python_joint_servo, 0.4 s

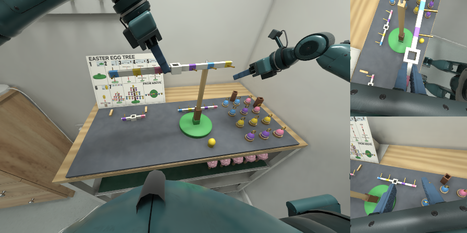R joints 87 78 -73 101 93 -55 -2, 550 -363 1116, 68 32 -66, 43 -90 0, 56. L joints 109 19 -76 86 114 -87 -12, 442 -30 1210, 3 -41 -91, -100 -9 1, 9. Torso joints 408. Base. Camera 110 -12 1339, 71 -10 -70, -14 -99 0
right.servo_j([1.512, 1.358, -1.276, 1.770, 1.628, -0.961, -0.031])
right.gripper.move(0.056)
left.servo_j([1.911, 0.339, -1.330, 1.493, 1.985, -1.520, -0.210])
left.gripper.move(0.009)
torso.move(0.408)
base.move(0.000, 0.000, 0.000)

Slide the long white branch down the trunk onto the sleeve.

right.servo_j([1.513, 1.359, -1.275, 1.770, 1.630, -0.962, -0.033])
left.servo_j([1.971, -0.003, -1.331, 0.961, 1.986, -1.598, -0.452])
left.gripper.move(0.000)
